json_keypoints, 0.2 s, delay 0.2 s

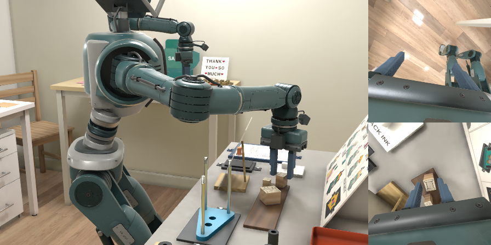R 452 -351 50, 1 0 -100, 74 -67 0, 36. L 263 403 184, 0 0 -100, 0 -100 0, 110. Base. Camera 102 -1405 473, 8 96 -25, 100 -8 0
{"right": {"points": [451.6, -351.2, 170.2, 431.6, -332.4, 50.0, 473.1, -369.9, 50.3]}, "left": {"points": [262.8, 402.4, 304.4, 262.9, 337.6, 184.3, 262.9, 467.6, 184.5]}, "base": [0.0, 0.0, 0.000]}

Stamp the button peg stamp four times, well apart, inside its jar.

{"right": {"points": [444.1, -360.6, 217.7, 430.6, -336.1, 97.7, 457.3, -385.2, 97.7]}, "base": [-0.1, -0.1, 0.000]}
